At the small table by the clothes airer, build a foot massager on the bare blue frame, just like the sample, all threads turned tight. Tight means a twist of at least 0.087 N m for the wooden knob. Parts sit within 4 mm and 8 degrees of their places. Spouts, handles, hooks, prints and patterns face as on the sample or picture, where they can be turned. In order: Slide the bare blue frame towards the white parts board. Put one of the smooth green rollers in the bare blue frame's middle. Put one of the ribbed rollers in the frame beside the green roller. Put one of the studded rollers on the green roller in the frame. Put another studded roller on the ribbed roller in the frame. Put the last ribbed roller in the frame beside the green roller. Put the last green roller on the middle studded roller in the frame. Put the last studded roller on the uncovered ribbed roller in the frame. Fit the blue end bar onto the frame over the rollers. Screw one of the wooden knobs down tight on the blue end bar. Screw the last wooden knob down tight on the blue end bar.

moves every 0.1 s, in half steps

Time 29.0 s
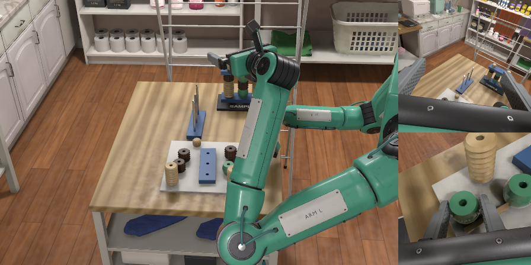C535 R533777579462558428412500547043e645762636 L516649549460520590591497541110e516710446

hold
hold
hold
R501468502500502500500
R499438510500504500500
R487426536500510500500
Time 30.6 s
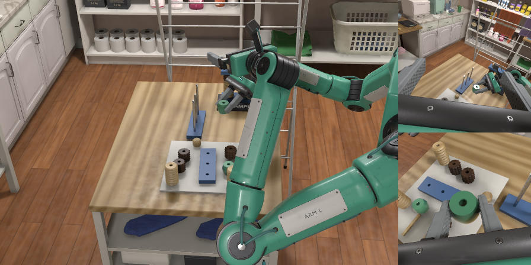C535 R511743630431557455446501584039e635749651 L516649549460520590591497541110e516710446

R462472598500530500500e473482510
R465476592500528500500e473480510
R467480584502524499500e473482510
R475486562503518501500
R485490540501512502500
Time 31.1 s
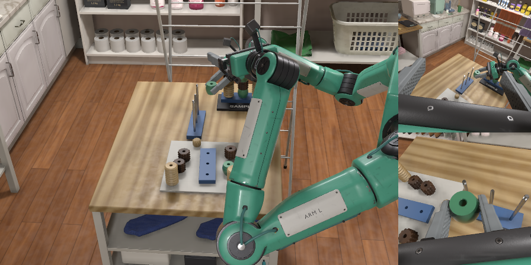C535 R502738652424558471465500594039e629744654 L516649549460520590591497541110e516710446

R495492519500508500500
hold
hold
hold
R478500506
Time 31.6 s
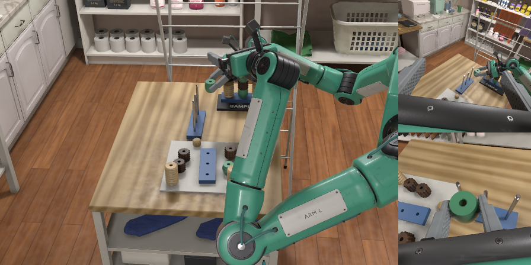C535 R501738654423558473468501595039e628744655 L516649549460520590591498541110e516710446

R456502516501498502500
R444502520
R443506518501500502500
R461514512
R484522505
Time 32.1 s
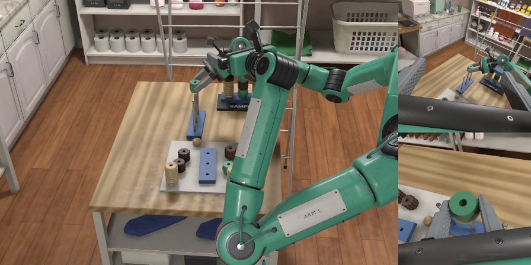C535 R488740659423557473467500594039e616740653 L516649549460520589591497541110e516710446

R500524500
R503520498
R502514499
R502510499
R502504499
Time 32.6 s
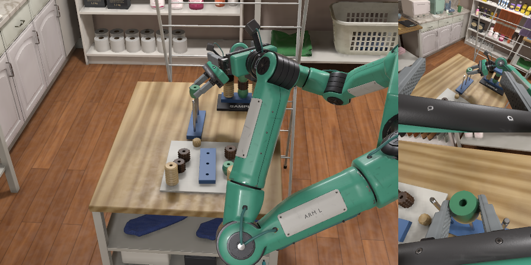C535 R488746659423557473467500594039e617741652 L516649549460520590591497541110e516710446

hold
hold
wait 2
R502528499e498512485
R502560499
R502582496
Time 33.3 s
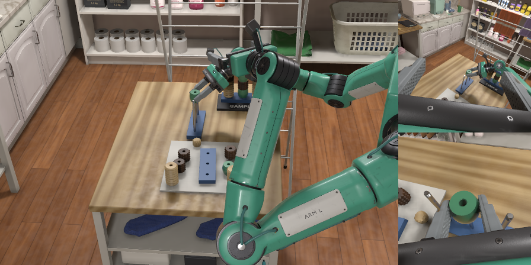C535 R488751659423557473467500594039e617744649 L516649549460520590591497541110e516710446

R503588498
R503586498
R503572498
R504550500
R503530501500500500510
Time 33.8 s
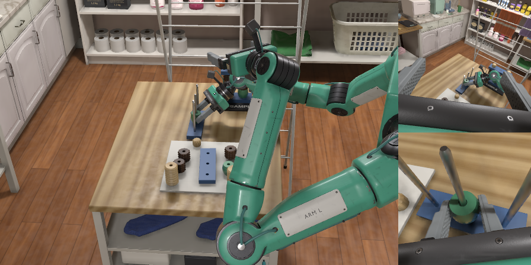C535 R488774659423557473467500594039e619749645 L516649549460520590591497541110e516710446

R502510499500500500507
hold
hold
hold
hold
R517476504e507502503
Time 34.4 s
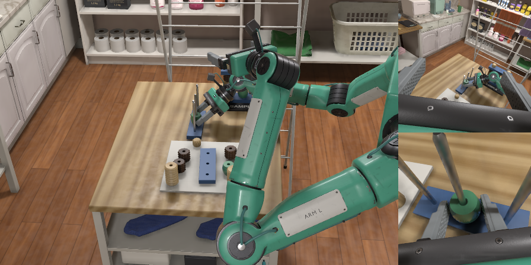C535 R488775659423557473467500594046e619749644 L516649549460520590591497541110e516710446

R535454507
R548444494
R558444476500498500516
R561454451500494500500
R559464431500494500500
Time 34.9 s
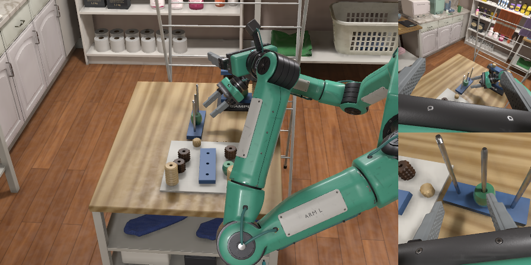C535 R502762652423557471465500594062e632750649 L516649549460520590591498541110e516710446

R557468421498494501500e547520492
R556468419498494501500e543518490
R553472414500494500500e538514489
R547474412500494500500e530514488
R542478408500492500500e521516485
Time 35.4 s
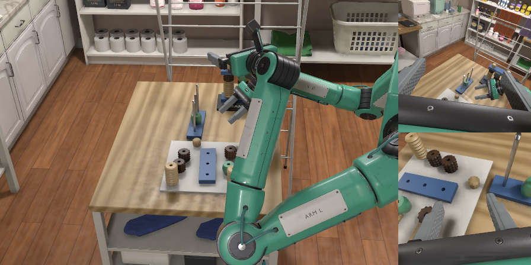C535 R516754630425557468460499592062e644755647 L516649549460520590591498541110e516710446

R536482405500492500500
R528484401498494501500
R523488399498494501500
R518492400500494500500
R513492398500494500500
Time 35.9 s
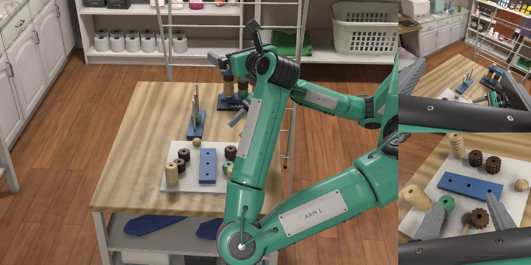C535 R523751603426557464455499590062e646760640 L516649549460520590591497541110e516710446

R510494398500494500500
R508496399500494500500e472524451
R505498405500494500500e471522449
R504500418500494500500e473518456
R503500440500496500500
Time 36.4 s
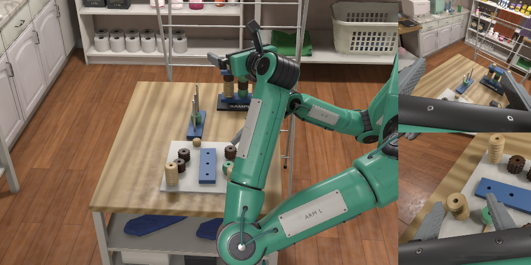C535 R524751578428557460451499587062e639766627 L516649549460520590591497541110e516710446

R502498461
R503498482500498500500
R503498493
hold
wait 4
R502498503
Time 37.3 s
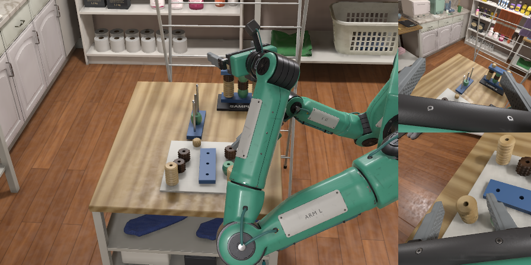C535 R524751574429557459450499587062e638767625 L516649549460520590591497541110e516710446

hold
hold
hold
R496518493
R487540487
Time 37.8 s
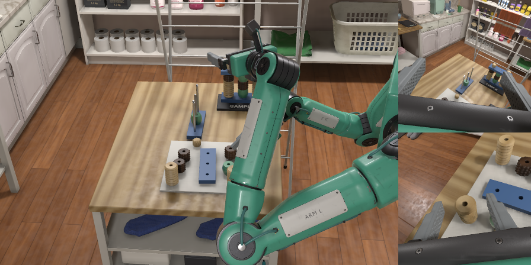C535 R524751575429557459450499587062e638768624 L516649549460520590591497541110e516710446

R483552484499502498500
R483554484
R484548486
R487538489
R492524495
